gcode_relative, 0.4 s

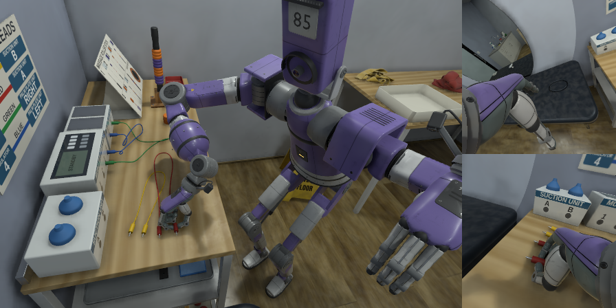R 513 -75 776, 17 36 -92, 91 -42 0, 2, tips 18 33 106, 18 57 107, 7 43 73, -10 41 65. L 372 390 1165, 0 0 -100, -100 0 0, 96, tips 15 12 123, 21 -106 124, 4 -106 125, -13 -107 122. Base. Camera 728 386 1517, -52 -57 -64, -78 62 8

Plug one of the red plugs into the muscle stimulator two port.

T1 G91 G1 X0.2 Y-0.5 Z5.3 A0.2 B0.3 C-1.5 S0.4
T1 M100 (thumb) 1.5 11.6 -6.9
T1 M100 (index) 2.3 -10.0 -6.3
T1 M100 (middle) 0.1 0.1 -2.8
T1 M100 (ring) 0.0 0.1 -2.9
